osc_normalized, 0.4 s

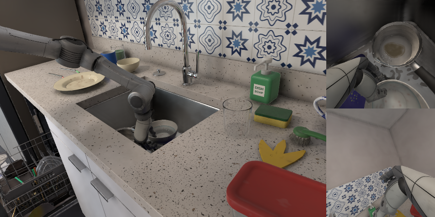R 518 54 1418, 50 76 -41, 84 -33 42, 104, tips 9 -10 133, 25 112 135, 7 113 135, -11 113 131. L 612 424 741, 37 49 -79, 47 63 62, 14, tips 16 -33 134, 25 -64 136, 7 -64 135, -11 -64 131. Camera 769 -422 1345, -9 88 -47, 99 5 -11

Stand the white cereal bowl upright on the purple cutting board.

[0.000, 0.000, 0.000, 0.000, 0.000, 0.000, -1.00, 0.000, 0.000, 0.000, 0.000, 0.000, 0.000, 0.000, 0.000, 0.000, 0.000, 0.000, 0.000, 0.000, 0.000, 0.000, 0.000, 0.000, 0.000, 0.89, 0.004, -0.026, 0.000, 0.001, 0.005, -0.004, 0.000, -0.005, -0.004, 0.000, 0.041, 0.001]
